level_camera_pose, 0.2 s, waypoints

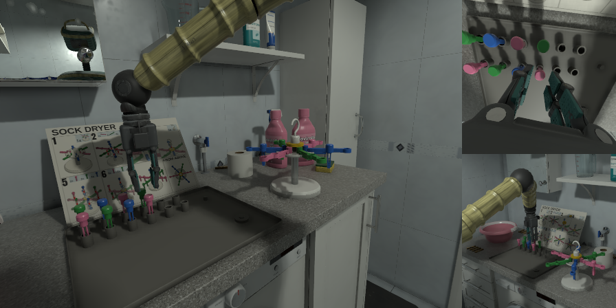R -234 183 560, 0 100 1, 89 0 46, 32. Base. Camera 307, -1 22 98, 100 5 0
R442546390500600501589500546032 B500500500

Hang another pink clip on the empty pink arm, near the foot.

R442547390499600501589500546032
